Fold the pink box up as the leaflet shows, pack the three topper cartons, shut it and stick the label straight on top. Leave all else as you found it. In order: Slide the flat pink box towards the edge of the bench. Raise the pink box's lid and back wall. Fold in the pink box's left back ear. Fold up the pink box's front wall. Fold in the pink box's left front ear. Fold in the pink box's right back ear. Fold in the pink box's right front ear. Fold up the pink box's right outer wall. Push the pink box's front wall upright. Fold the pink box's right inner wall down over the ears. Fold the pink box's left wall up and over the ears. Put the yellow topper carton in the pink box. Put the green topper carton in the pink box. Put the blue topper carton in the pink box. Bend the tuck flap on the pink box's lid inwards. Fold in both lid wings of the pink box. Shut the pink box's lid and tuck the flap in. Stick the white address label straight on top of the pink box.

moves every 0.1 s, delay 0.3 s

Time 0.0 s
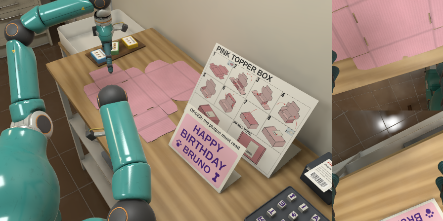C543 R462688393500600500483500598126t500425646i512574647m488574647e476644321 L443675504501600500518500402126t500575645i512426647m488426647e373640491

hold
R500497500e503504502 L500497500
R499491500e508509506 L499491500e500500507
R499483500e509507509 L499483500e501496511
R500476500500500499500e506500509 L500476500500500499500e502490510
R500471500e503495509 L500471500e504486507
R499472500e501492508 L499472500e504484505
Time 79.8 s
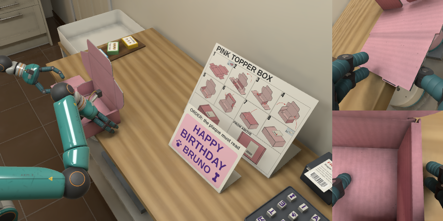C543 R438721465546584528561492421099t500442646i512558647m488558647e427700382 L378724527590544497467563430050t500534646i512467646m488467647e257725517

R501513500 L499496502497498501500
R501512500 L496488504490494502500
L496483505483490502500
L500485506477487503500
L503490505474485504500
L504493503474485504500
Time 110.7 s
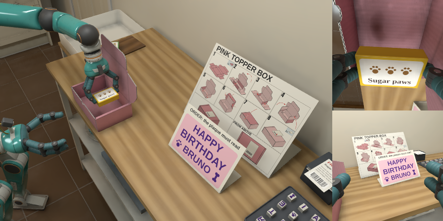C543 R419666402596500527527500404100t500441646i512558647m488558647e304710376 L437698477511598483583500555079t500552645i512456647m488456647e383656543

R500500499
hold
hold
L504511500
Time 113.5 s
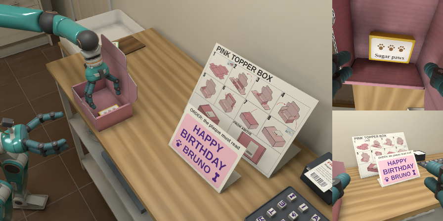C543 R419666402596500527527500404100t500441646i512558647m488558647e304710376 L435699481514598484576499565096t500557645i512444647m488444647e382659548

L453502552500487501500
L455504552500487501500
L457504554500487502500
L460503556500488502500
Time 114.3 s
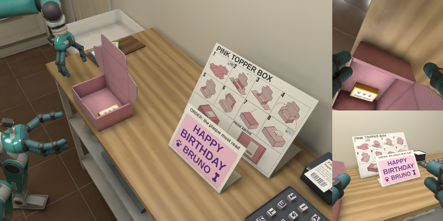C543 R419666402596500528528500404100t500441646i512558647m488558647e304710376 L402695523519598490549500587096t500557645i512444647m488444647e364660591

L515498562500487501500
L527498560500488501500
L535498557500488500500
L540498555501487500500
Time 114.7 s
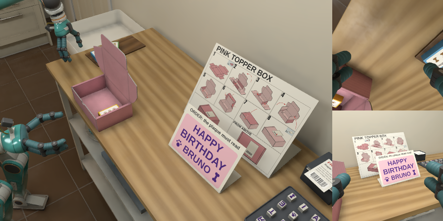C543 R419666402596500528528500404100t500441646i512558647m488558647e304710376 L398695550520598494530500595096t500557645i512444647m488444647e343651610

L543498553501487500500
L544502551501487499500
L542513549501486499500
L537522543501487500500
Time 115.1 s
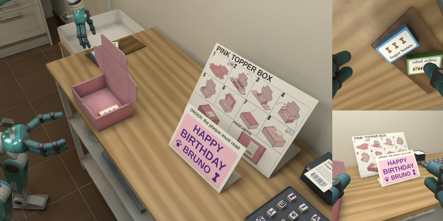C543 R419666402596500527527500404100t500441646i512558647m488558647e304710376 L414694574520598497512500599096t500557645i512444647m488444647e337647614

L523517526501492500500
L509507508501497499500
hold
hold
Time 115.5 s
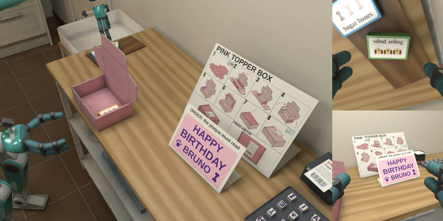C543 R419666402596500527527500404100t500441646i512558647m488558647e304710376 L431701594519598501493500600096t500557645i512444647m488444647e346653608

L500500499
hold
L500509498t500505500i500495500m500495500
L501525494500500499500
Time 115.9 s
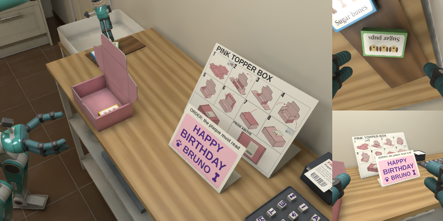C543 R419666402596500527527500404100t500441646i512558647m488558647e304710376 L431701595520598502493500600096t500557645i512444647m488444647e346653608

L501536493
L501536496
L500530500
L500522500
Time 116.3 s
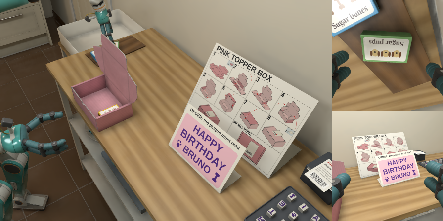C543 R419666402596500527527500404100t500441646i512558647m488558647e304710376 L431710593521598502493500600104t500562646i512440647m488440647e346657607

L500512500
hold
L500501500
hold
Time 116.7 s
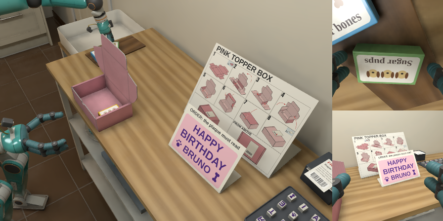C543 R419666402596500527527500404100t500441646i512558647m488558647e304710376 L431719593521598502492500600105t500562645i512440647m488440647e346662607

hold
hold
hold
R500500501
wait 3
Lt500490500i500507500m500507500
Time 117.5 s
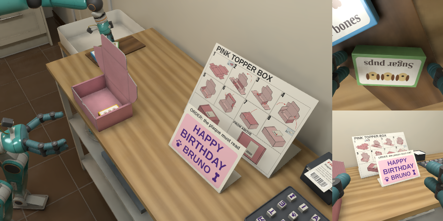C543 R419666402596500527527500404100t500441646i512558647m488558647e304710376 L431720593521598502492500600105t500562645i512440647m488440647e346662607

Lt500486500i500510500m500511500
Lt500488500i500510500m500511500
Lt500493500i500510500m500511500
Li500511500m500511500
Lt500509500i500504500m500499500
Lt500503501i500499500m500500499
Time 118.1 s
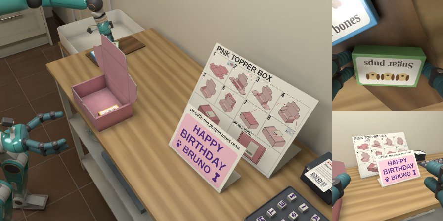C543 R419666402596500527527500404100t500441646i512558647m488558647e304710376 L431720593521598502492500600084t500550646i512449647m488449647e346662607

Lt500496501i500500499m500501500
Lt500487500i500508499m500510499
Li500510500m500510500
Lt500489499i500510500m500511500
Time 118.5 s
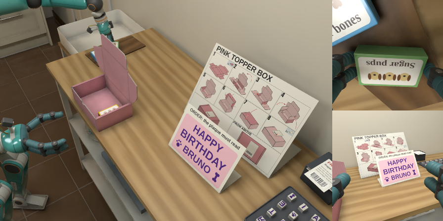C543 R419666402596500527527500404100t500441646i512558647m488558647e304710376 L431720593521598502492500600086t500555646i512453647m488452647e346662607

Li500510500m500511500
L500495500m500510500
L500486500t500489500
L499470498500503500500
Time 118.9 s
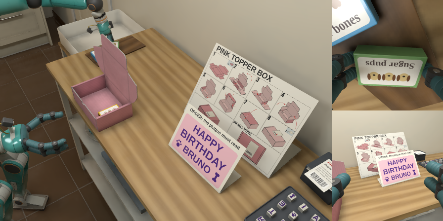C543 R419666402596500527527500404100t500441646i512558647m488558647e304710376 L431720593521598502492500600080t500551646i512454647m488454647e346662607

L496451496500509500500
L487446486500513500500
L474456471500514500500
L463473459500514501500
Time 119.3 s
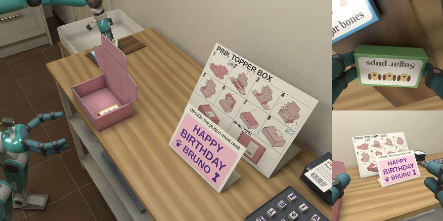C543 R419666402596500527527500404100t500441646i512558647m488558647e304710376 L431711592521598501496500600080t500552646i512455647m488455647e346656608

L458487453500514501500
L456497449499514501500
L457502448499514501500
L460503446499514501500
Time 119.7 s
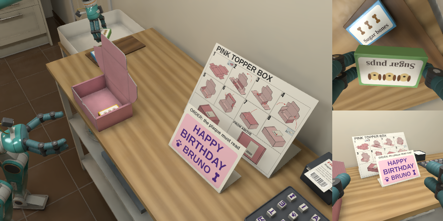C543 R419666402596500527527500404100t500441646i512558647m488558647e304710376 L419694579521598497517499599080t500552646i512455647m488455647e339648613

L464504442499514501500
L474504439499514501500
L488503436499514501500
L505501436499514500500
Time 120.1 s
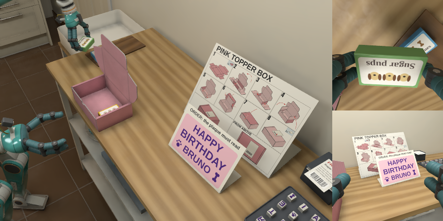C543 R419666402596500527527500404100t500441646i512558647m488558647e304710376 L401694557520598493536499593080t500552646i512455647m488455647e338649613

L520499438500514500500
L531498442500514500500
L538496444499514500500
L542495447499514500500
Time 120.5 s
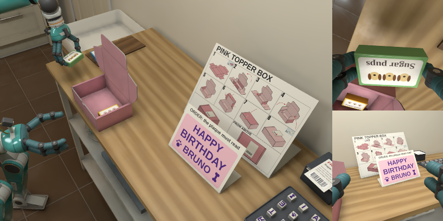C543 R419666402596500527527500404100t500441646i512558647m488558647e304710376 L397695533518598489553500585080t500552646i512455647m488455647e352657603

L545494450499514500500
L546501453499514499500
L544513457500515499500
L533517469500512499500
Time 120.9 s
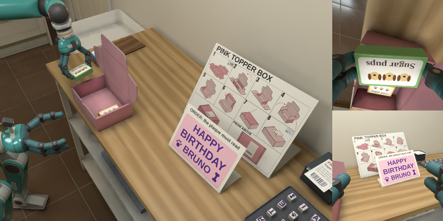C543 R419666402596500527527500404100t500441646i512558647m488558647e304710376 L414694505514598485571501570080t500552646i512455647m488455647e375660574

L516510486499506499500
R499499500 L504503498
hold
hold
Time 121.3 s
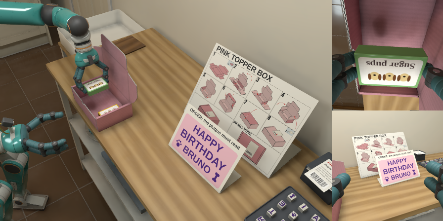C543 R419666402596500527527501404100t500441646i512558647m488558647e304710376 L429698489510598483583501555080t500552646i512455647m488455647e380660558

hold
L504511503500500499500
L507523506
L505532505
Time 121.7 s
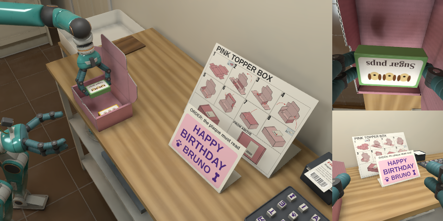C543 R419666402596500527527500404100t500441646i512558647m488558647e304710376 L429698489511598482584501555080t500552646i512455647m488455647e380660558

L502533501
L500533500
L500530500
L500523500
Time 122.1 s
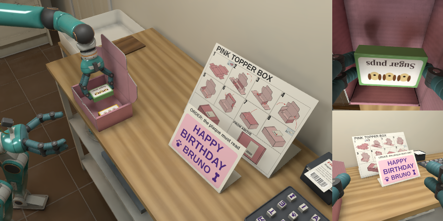C543 R419666402596500527527500404100t500441646i512558647m488558647e304710376 L431706490512598482583500555080t500552646i512455647m488455647e379664559

L499516500501499500500
L500507500
hold
L500501500
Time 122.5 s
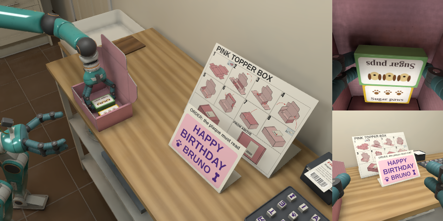C543 R419666402596500527527500404100t500441646i512558647m488558647e304710376 L431719490512598482584500555080t500552646i512455647m488455647e377670559

hold
Lt500491500i500506499m500507499
L500500500t500497500i500502500m500502500
L500499500t500501500i500499500m500499500
Lt500502500i500498500m500498500
Lt500503500i500497500m500497500
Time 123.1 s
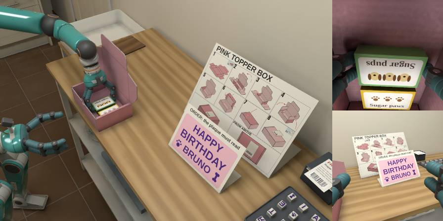C543 R419666402596500527527500404100t500441646i512558647m488558647e304710376 L431721490512598483583500556080t500552645i512455646m488455646e377671558

Lt500504500i500496500m500496500
L500498500t500507500i500491500m500491500
L500488500t500504500
L500476500500499500500
L497459500500492502500t500499500
R500500500 L491449504501483505500t500498500
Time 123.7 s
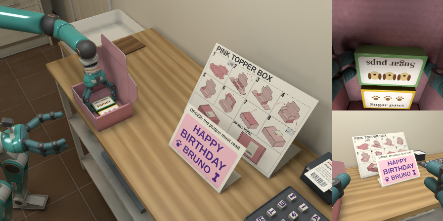C543 R419666402596500527527500404100t500441646i512558647m488558647e304710376 L431720490512598483583499556093t500558646i512448647m488448647e377671558

L480451515501478507500e502477512
L468464527501477508500e495483527
L460481538501477507500e488486542
L456495544502478507500e481490549
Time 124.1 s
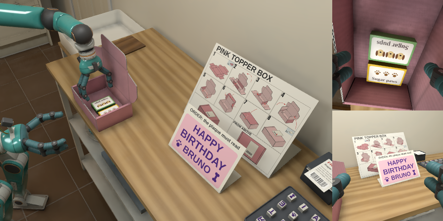C543 R419666402596500527527500404100t500441646i512558647m488558647e304710376 L428702492510598486573502569096t500558646i512444647m488444647e379664559

L455502549502478508500e475487553
L458503552501477508500e469487553
L463504554501477508500e465489549
L468503557501477508500
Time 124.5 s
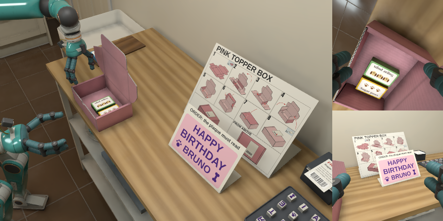C543 R419666402596500527527500404100t500441646i512558647m488558647e304710376 L409695511504599491542507591096t500557646i512444647m488444647e372656581

L477501560501478508500
L488500562501478508500
L505498562501477508500
L520498560502477507500
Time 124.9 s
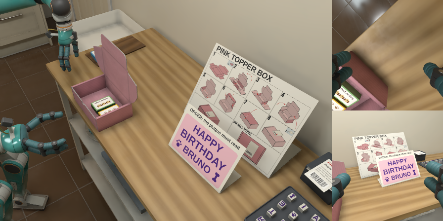C543 R419666402596500528528500404100t500441646i512558647m488558647e304710376 L397696533498600492512508599096t500557646i512444647m488444647e360652597

L532498556502478507500
L538501553502478507500
L539512547502476507500
L534522540502477506500
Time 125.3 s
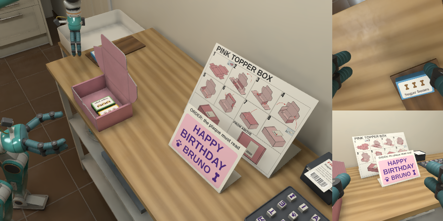C543 R419666402596500527527500404100t500441646i512558647m488558647e304710376 L401695559490599492478506597096t500557646i512444647m488444647e347646608

L520518524502486504500
L508507507501495501500
hold
L500500499
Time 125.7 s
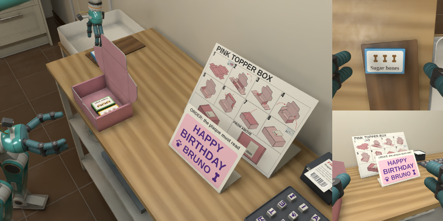C543 R419666402596500527527500404100t500441646i512558647m488558647e304710376 L416700577482598488447501585096t500557646i512444647m488444647e353649604

L500503499t500504500i500496500m500496500
L502517496t500505500i500495500m500495500
L503532493501501499500
L502536494
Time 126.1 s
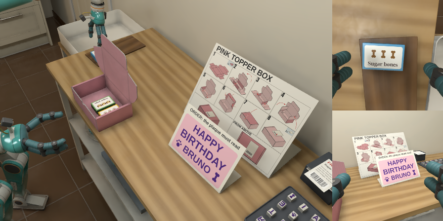C543 R419666402596500527527500404100t500441646i512558647m488558647e304710376 L416701578482598488446500584096t500557646i512444647m488444647e354650602

L501533498
L500525500
L500517500
L500508499
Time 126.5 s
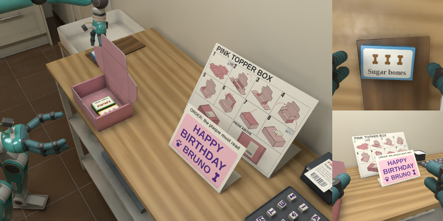C543 R419666402596500527527500404100t500441646i512558647m488558647e304710376 L417715576483598490447500585105t500562646i512440647m488440647e355656601

hold
hold
hold
Lt500494500i500504500m500504500
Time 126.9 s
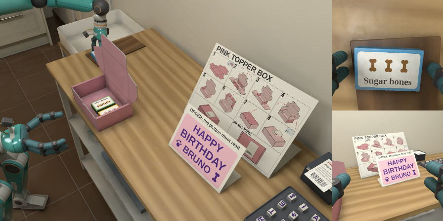C543 R419666402596500527527500404100t500441646i512558647m488558647e304710376 L417720575483598490446500584105t500562646i512440647m488440647e355658601

Lt500486500i500512500m500512500
Lt500487500i500512500m500512500
Li500512500m500512500
Lt500496500i500512500m500512500
Lt500507500i500501500m500501500
Lt500502500i500501500m500501500
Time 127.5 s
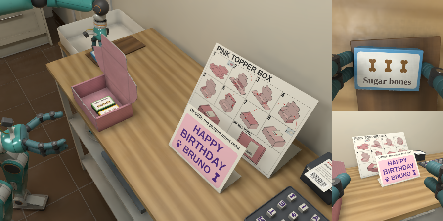C543 R419666402596500527527500404100t500441646i512558647m488558647e304710376 L417720576483598490446500584084t500550646i512450647m488450647e355658601

Lt500495501i500502500m500502500
L500499500t500488500i500511500m500511500
L500491500e501492501
L500480500500498500500i500512499m500512499
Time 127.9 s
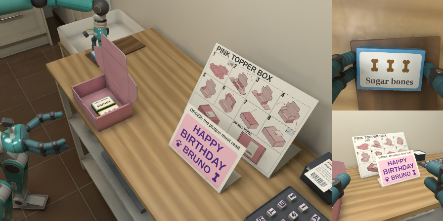C543 R419666402596500527527500404100t500441646i512558647m488558647e304710376 L417719576483598490446500584084t500554646i512453647m488453647e355658601

L499462499500490500500t500490500m500510499
L495449495500481500500t500489500i500509499
L484450484500475500500m500508500
L473461472500473501500
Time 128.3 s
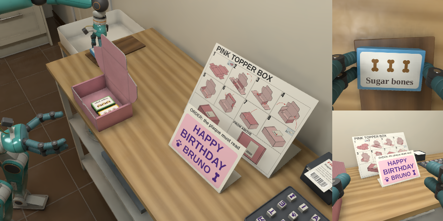C543 R419666402596500527527500404100t500441646i512558647m488558647e304710376 L417714575483598489444500583080t500552646i512456647m488456647e355656601

L464479461499473501500
L460493453499473500500
L463503448499473500500
L471505443499473501500e502499499
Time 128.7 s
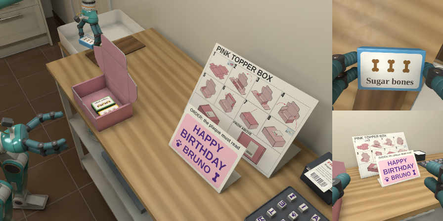C543 R419666402596500527527500404100t500441646i512558647m488558647e304710376 L409695567489598484418500558080t500552646i512456646m488456647e349647606

L488504439499473501500
L504502437499473500500
L518500439499474500500
L528498443499474500500
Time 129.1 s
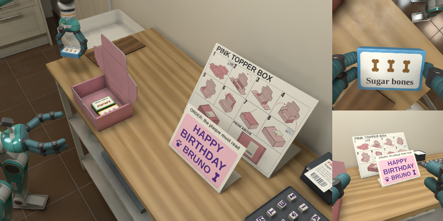C543 R419666402596500527527500404100t500441646i512558647m488558647e304710376 L395695545496598481402500521079t500552646i512456646m488456647e344644610

L536495447499473500500
L541495452499472500500
L541505459500472500500
L537515468500473499500
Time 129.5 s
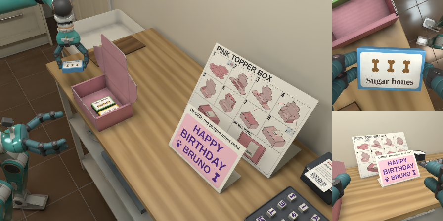C543 R419666402596500527527500404100t500441646i512558647m488558647e304711376 L406694516504598480402500478079t500552646i512456646m488456647e366653591

L524514482500482499500
hold
L501501501
L499500501499500499500
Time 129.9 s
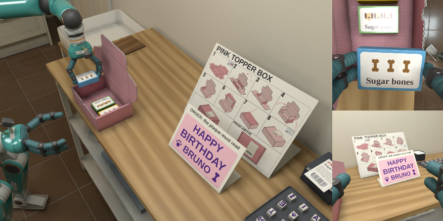C543 R419666402596500527527501404100t500441646i512558647m488558647e304711376 L420698502510598483416500446079t500552646i512456646m488456647e375656574

hold
hold
L504512503
L507524504
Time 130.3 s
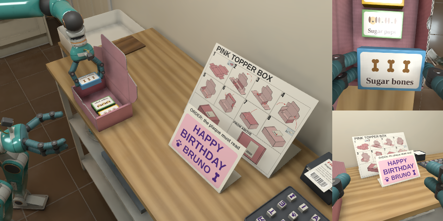C543 R419666402596500527527500404100t500441646i512558647m488558647e304710376 L420698502512598482417500445079t500552646i512456646m488456647e375656575

L505532503
L502532501e497512500
L500533500
L500530500
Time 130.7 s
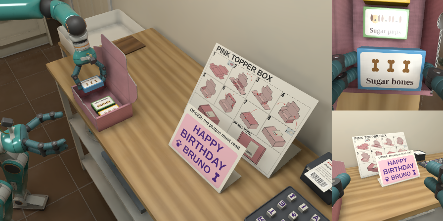C543 R419666402596500527527500404100t500441646i512558647m488558647e304711376 L422706503512598482417500445079t500552646i512456646m488456647e374660575

L499524500
L500515500
L500507500
hold
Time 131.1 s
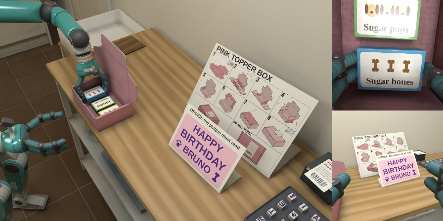C543 R419666402596500527527500404100t500441646i512558647m488558647e304710376 L422719503512598482417500445079t500552646i512456646m488456647e373666575

hold
hold
R509504504493491508500t500508500i500491500m500492500 Lt500494500i500504500m500504500
R517507508486482517500t500512500i500488500m500489500 L499500500501500500500t500501500i500500501m500500501
R521507507483478521500i500488500m500489500 L500500500t500502500i500499500m500498500
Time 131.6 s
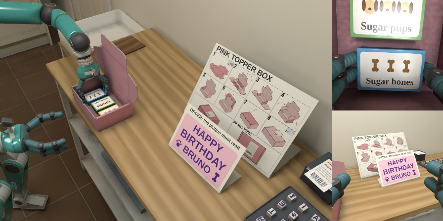C543 R419666402596500527527500404100t500441646i512558647m488558647e304710376 L423721503512598482417500445079t500552646i512456646m488456647e373666575

R521508507483478521500t500507500i500488500m500489500 Lt500503500i500498500m500497500
R521507507483478521500t500504500i500488500m500489500e549449494 Lt500503500i500497500m500497500
R521507509483478521500t500504500i500488500m500488500 L500498500t500507500i500490500m500491500
R521507510483478520500t500506500i500488500m500488500 L500489500t500504500m500491500
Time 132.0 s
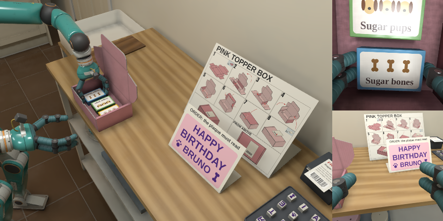C543 R426670405583529547551493414079t500451646i512547647m488548647e318687360 L422721503512598483417500445083t500554645i512454647m488454647e373666575

R521507509483479520500t500508500i500488500m500488500 L500479500499499500500t500501500
R519507508485482518500t500509500i500490500m500489500 L499475500497495497500t500498500
R516506508488485515500t500512500i500495500m500494500 L498475500495490493500
R514506507489487513500t500512500i500497500m500495500 L497475500494487491500
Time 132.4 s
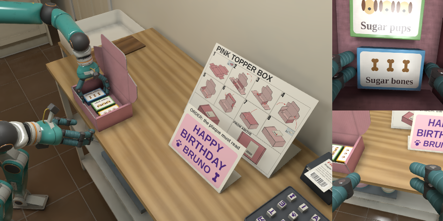C543 R433674408556559558575494434063t500455646i512535647m488536647e335672363 L422719503512598483417500445095t500559646i512447647m488447647e373666575

R508503504492492508500t500502499i500498499m500497499 L496470498492484488500
R503501501496497503500t500509498i500491498m500490498 L493465497489479485500
Rt500502500i500499500m500499500 L488464494488477484500e491494514
Rt500512498i500494499m500493499 L483465489488477484500
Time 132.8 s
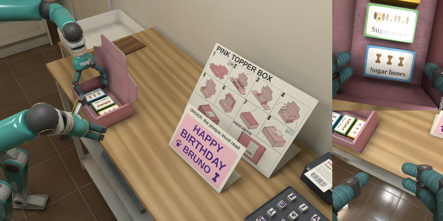C543 R440677411525579555589504454042t500468646i512526647m488527647e355654379 L422708503522595479424503435096t500557646i512444647m488444647e371662579

Rt500501501i500503501m500504501 L477471484489477484500
Ri500503501 L473479482489477485500
L481486486491484489500
L492493494
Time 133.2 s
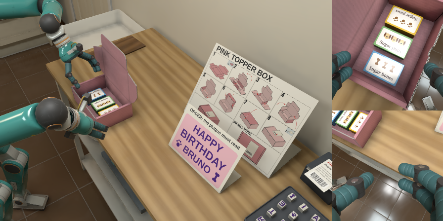C543 R440677412521582553590505457028t500476644i512521646m488521646e357651382 L417691500554581476454505411096t500557646i512444647m488444647e369661584

hold
hold
hold
L500500500500499500500
